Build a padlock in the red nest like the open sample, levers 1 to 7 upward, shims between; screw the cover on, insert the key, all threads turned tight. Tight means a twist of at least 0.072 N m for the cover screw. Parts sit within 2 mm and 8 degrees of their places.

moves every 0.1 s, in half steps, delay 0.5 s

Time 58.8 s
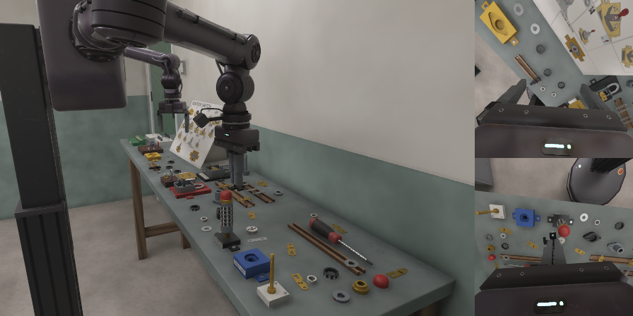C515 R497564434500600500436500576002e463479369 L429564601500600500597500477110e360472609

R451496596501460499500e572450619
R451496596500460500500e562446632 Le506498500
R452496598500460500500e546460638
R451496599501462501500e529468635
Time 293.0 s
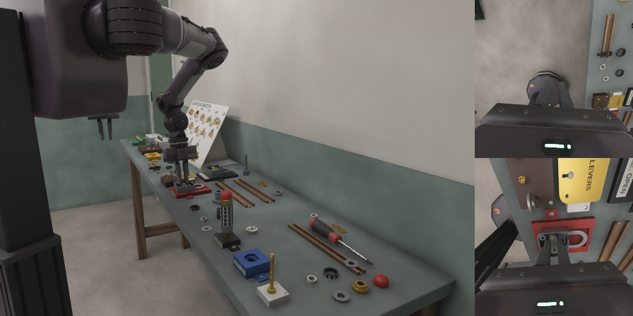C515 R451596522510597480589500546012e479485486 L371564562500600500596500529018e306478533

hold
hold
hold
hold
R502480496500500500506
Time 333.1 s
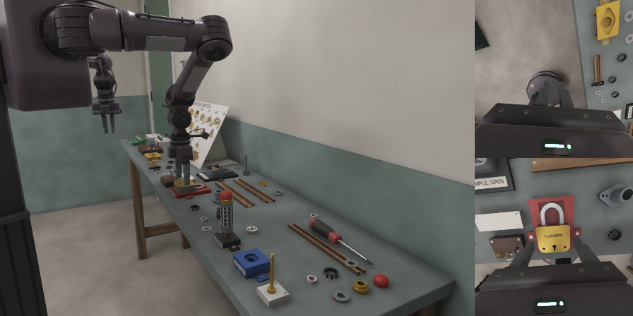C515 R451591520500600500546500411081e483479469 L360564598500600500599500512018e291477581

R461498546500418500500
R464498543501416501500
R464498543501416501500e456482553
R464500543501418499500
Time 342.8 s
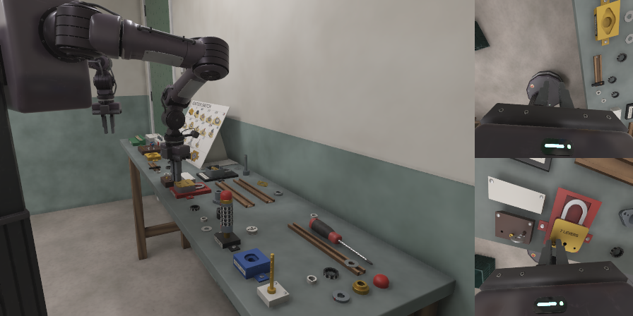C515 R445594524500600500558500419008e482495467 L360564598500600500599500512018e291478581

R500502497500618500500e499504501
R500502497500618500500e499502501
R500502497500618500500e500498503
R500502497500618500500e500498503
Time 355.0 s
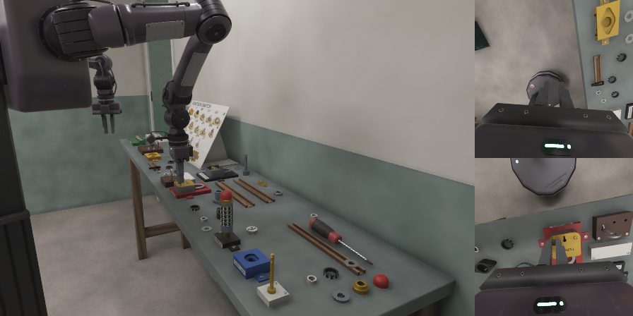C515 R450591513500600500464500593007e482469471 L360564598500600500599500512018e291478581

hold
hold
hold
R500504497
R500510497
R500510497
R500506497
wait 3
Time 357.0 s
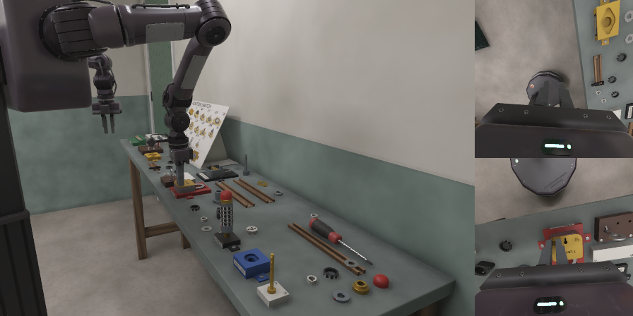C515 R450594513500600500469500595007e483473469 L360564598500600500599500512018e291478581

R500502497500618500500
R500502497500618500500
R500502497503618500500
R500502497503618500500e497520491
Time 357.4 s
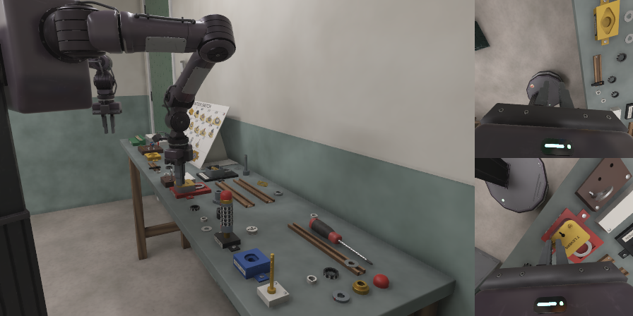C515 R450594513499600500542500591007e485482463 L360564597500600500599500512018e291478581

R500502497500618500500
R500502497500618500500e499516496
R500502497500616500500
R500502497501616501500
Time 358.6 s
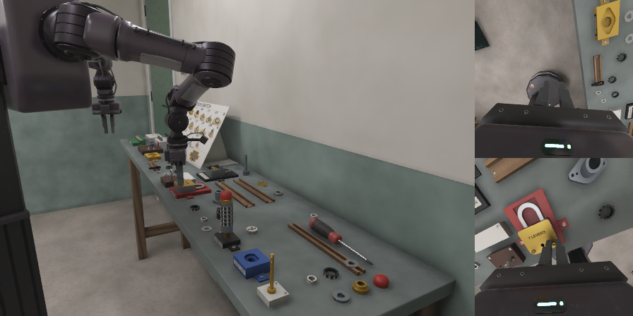C515 R450594513501600500501500400007e485497454 L360564598500600500599500512018e291478581

R501502499501618501500e499502501
R501502499501618501510e500496503
R501502499500618500507
R501502499500608500500
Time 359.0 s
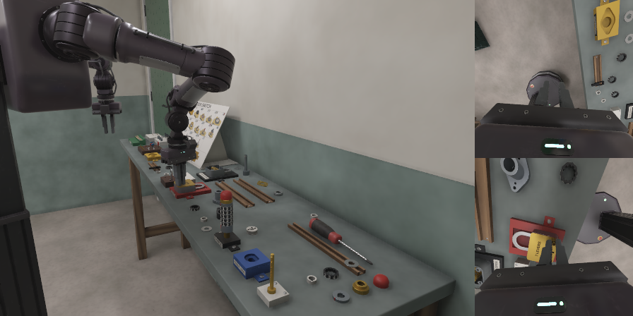C515 R450594513501600500416500445007e485500453 L360564598500600500599500512018e291478581

R500502497500566500500
R500498497501522499500
hold
R499498496501500501500
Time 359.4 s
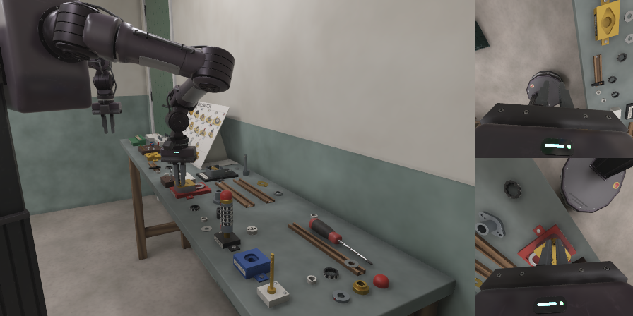C515 R450594513500600500405500531007e485500453 L360564598500600500599500512018e291478581

hold
hold
hold
R499500499500450500500e503486511
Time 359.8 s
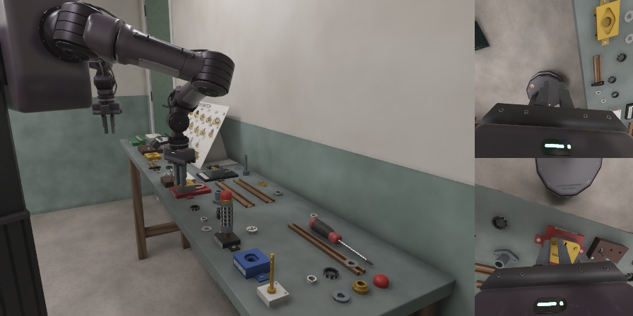C515 R450594513500600500425500566014e484502452 L360564598500600500599500512018e291478581

R499500499500402500500
R500498497501388499500
R499498496500386500500
R500500497500384500500e502478517
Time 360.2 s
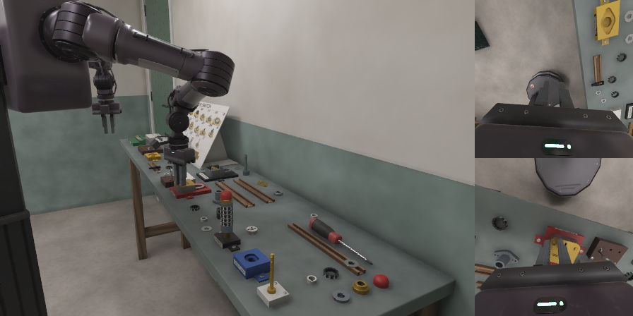C515 R450594513500600500425500567014e484502452 L360564598500600500599500512018e291478581

R500500497501384499500
R500498497501386499500
R500500497500386500500e500478517
R499500499500386500500
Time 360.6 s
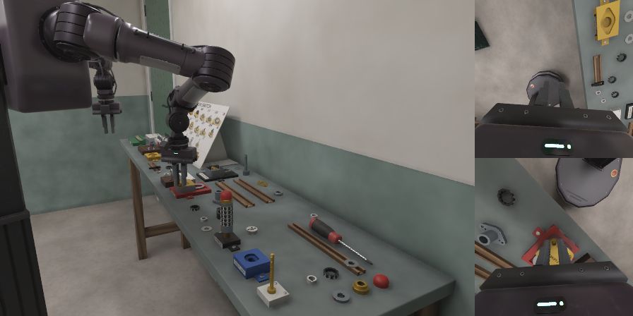C515 R450594513500600500400500504014e485498454 L360564598500600500599500512018e291478581

R500500497500386500500
R500500497500386500500e500474517
R500498497501384499500
R500498497500384500500
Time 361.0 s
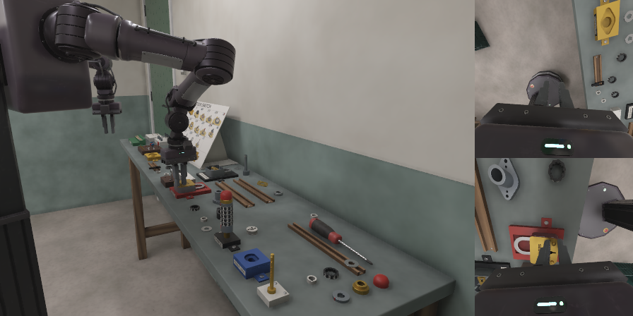C515 R450594513500600500426500433014e486494456 L360564598500600500599500512018e291478581

R500500497500386500500
R501500499500386500500e498472518
R500498497500386500500
R500498497500386500500e498484510
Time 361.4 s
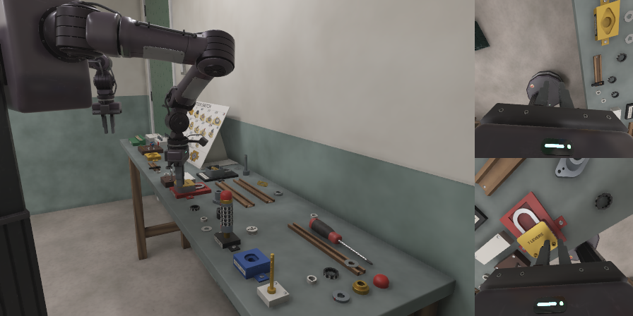C515 R450594513500600500504500400014e486489459 L360564598500600500599500512018e291478581

R500500497500384500500e500492506
R502502496500384500500e500502500
R500500497500386500500
R500498497500386500500e499500501
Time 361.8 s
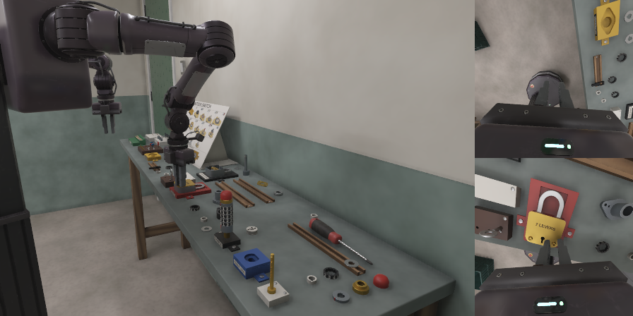C515 R450594513500600500580500440014e485483462 L360564598500600500599500512018e291478581

R499498499500386500500e501500501
R500500497500386500500e501502499
R501500499501384499500
R500500497500384500500
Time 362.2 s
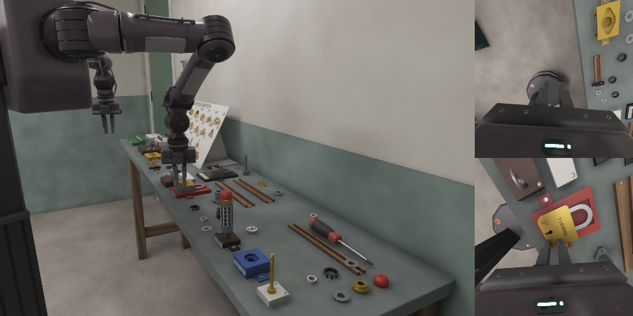C515 R450595513500600500597500524014e485481464 L360564598500600500599500512018e291478581

R499500499500394500486
R499498499500434500500
hold
hold
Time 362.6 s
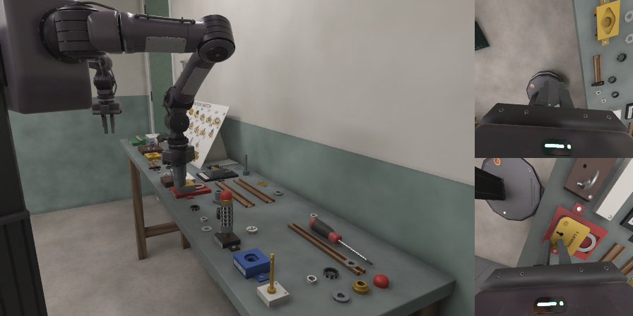C515 R450594513500600500544500590014e485481464 L360564598500600500599500512018e291478581

hold
hold
hold
hold
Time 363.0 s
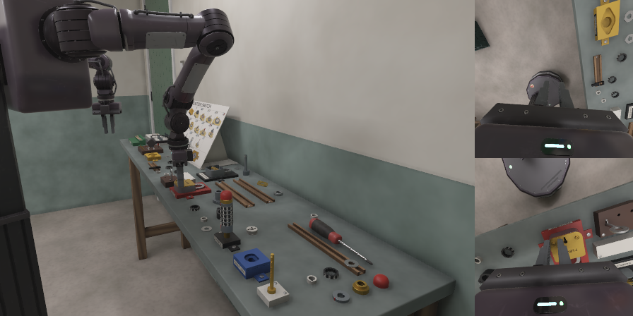C515 R450595513500600500474500596014e484477467 L360564598500600500599500512018e291478581

R500500497501550501500
R500500497501598501500
R500500497500614500500
R500500497500616500500
R500500497500618500500
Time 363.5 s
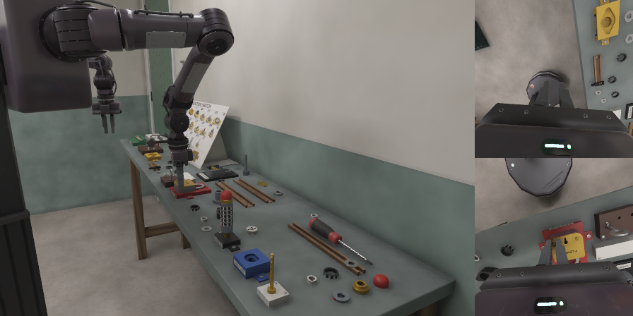C515 R450595513500600500473500596008e484477467 L360564598500600500599500512018e291478581

R500500497500616500500
R500500497501616499500
R500500497501618499500
R500500497501616501500e499520490
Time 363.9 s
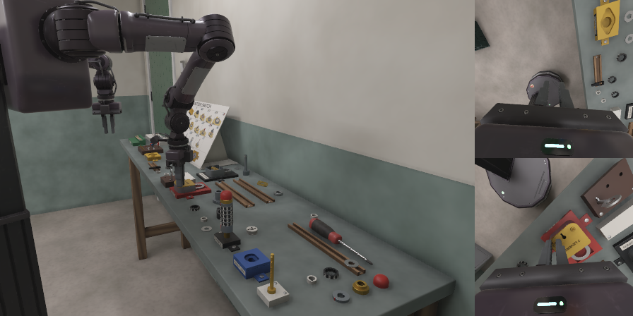C515 R450595513500600500541500591008e485483463 L360564598500600500599500512018e291478581

R500500497501616501500
R500500497500616500500
R500500497500618500500
R500500497500616500500
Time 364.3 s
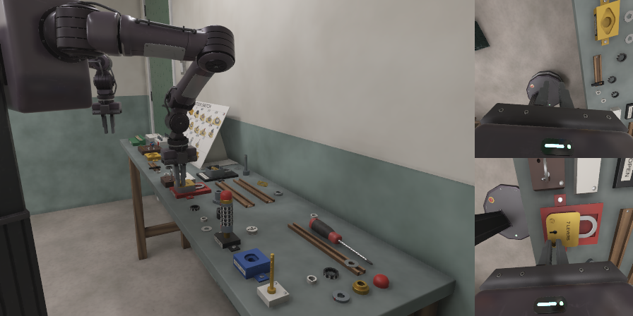C515 R450595513500600500593500536008e486488460 L360564598500600500599500512018e291478581

R500498497500616500500
R500498497500616500500e499516490
R500498497500618500500
R500498497500618500500
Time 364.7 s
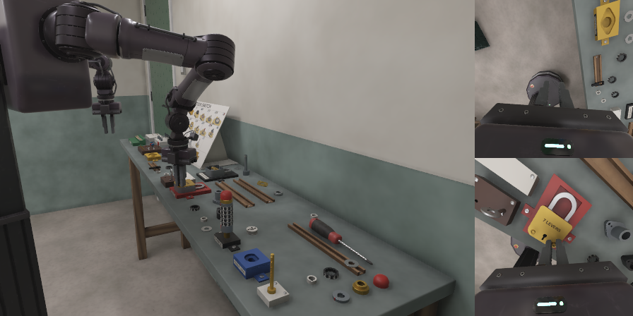C515 R450595513500600500580500440008e486494456 L360564598500600500599500512018e291478581

R499498499501616499500e497518491
R499498499501616499500e501498501
R499498499501616501500
R499498499501616501500e500500500
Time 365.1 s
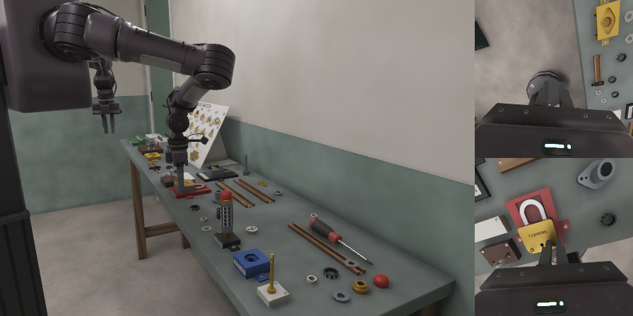C515 R450595513500600500504500400008e485499453 L360564598500600500599500512018e291478581

R500498497500618500500e501494504
R500498497500618500500
R500498497500616500510e501498501
R500498497501616501507e501496501
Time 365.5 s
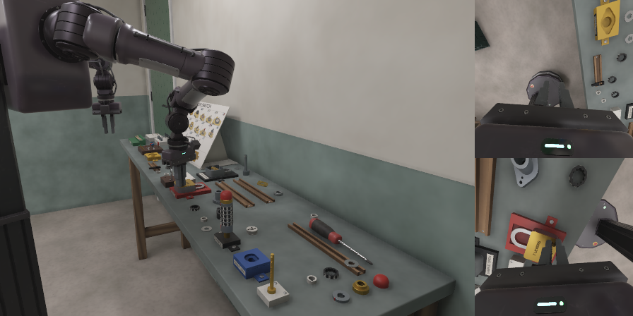C515 R450595513501600500432500427008e485501453 L360564598500600500599500512018e291478581

R500498497501608501500
R500498497500568500500
R500498497500524500500
hold
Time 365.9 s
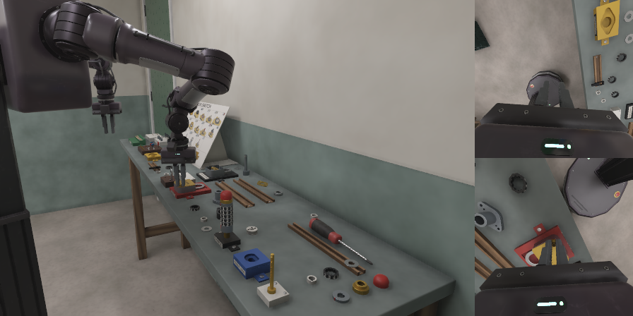C515 R450595513500600500402500519008e484501453 L360564598500600500599500512018e291478581

hold
hold
hold
R500500497500450500500
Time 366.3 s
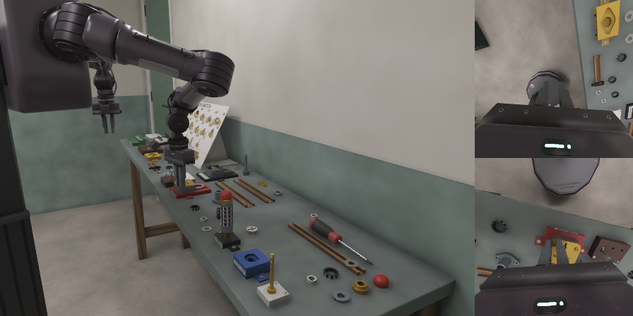C515 R450595513500600500432500573015e484502452 L360564598500600500599500512018e291478581

R500500497500400500500e504480513
R501498499500384500500
R501498499501384499500
R500500497500384500500e504480510
R500500497500384500500
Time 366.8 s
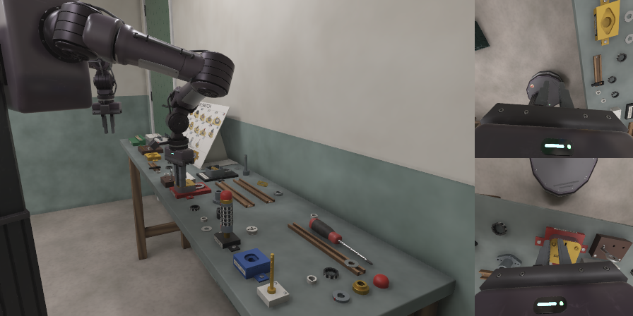C515 R450595513500600500428500570015e484502452 L360564598500600500599500512018e291478581

R501498499500384500500e502476514
R500498497500382500500
R499498499500382500500
R500500497501384499500e500478517
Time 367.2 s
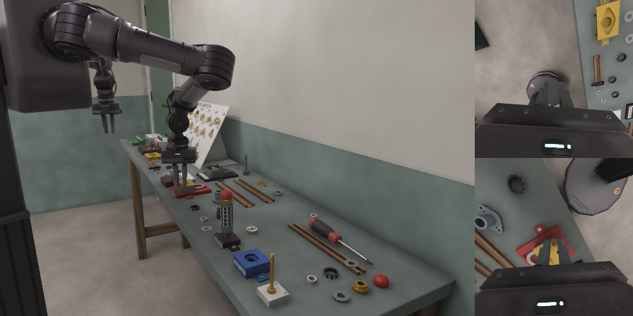C515 R450595513500600500401500489015e485498454 L360564598500600500599500512018e291478581

R500500497501384499500
R500498497500384500500
R499498499500384500500e497472523
R499500499500384500500
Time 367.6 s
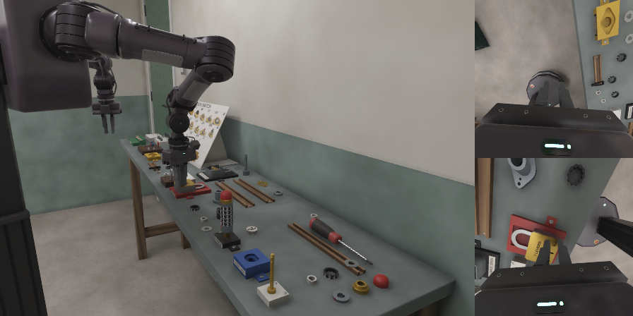C515 R450595513500600500456500410015e486492457 L360564598500600500599500512018e291478581

R500498497500382500500
R500498497500382500500
R500498497500384500500e498486510
R499500496500384500500
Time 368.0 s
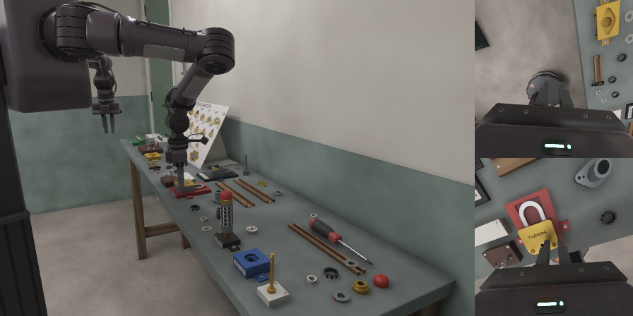C515 R450595513500600500542500409015e486486461 L360564598500600500599500512018e291478581

R500500497500384500500e498496504 Le506502503
R500498497500384500500e499500501 Le506504503
R500498497500384500500e500504497 Le504502502
R500500497500384500500e499504501
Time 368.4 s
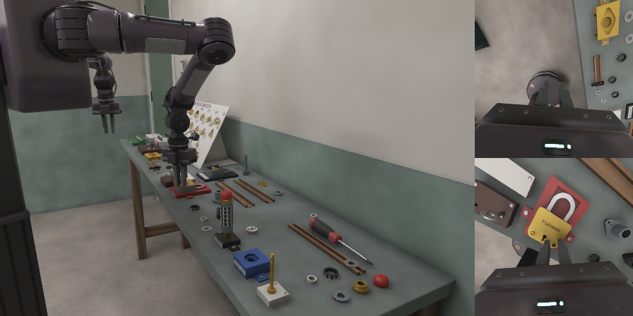C515 R450595513500600500594500466015e485482463 L360564598500600500599500512018e291478581

R500500497500384500500e499504501
R500498497500382500500
R500498497500382500500
R499498499500392500485
